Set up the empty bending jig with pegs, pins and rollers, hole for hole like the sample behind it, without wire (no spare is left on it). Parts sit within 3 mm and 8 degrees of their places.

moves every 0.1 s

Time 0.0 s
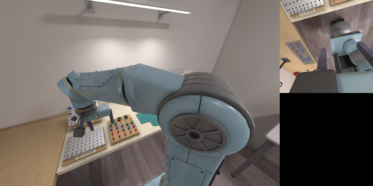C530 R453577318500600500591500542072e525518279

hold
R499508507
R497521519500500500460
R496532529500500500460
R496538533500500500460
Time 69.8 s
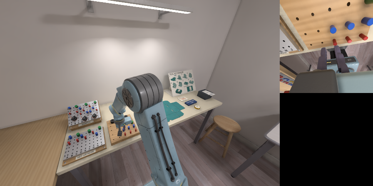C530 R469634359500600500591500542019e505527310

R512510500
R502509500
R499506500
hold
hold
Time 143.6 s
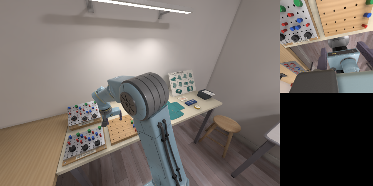C530 R453609354500600500590500543072e505524300

done
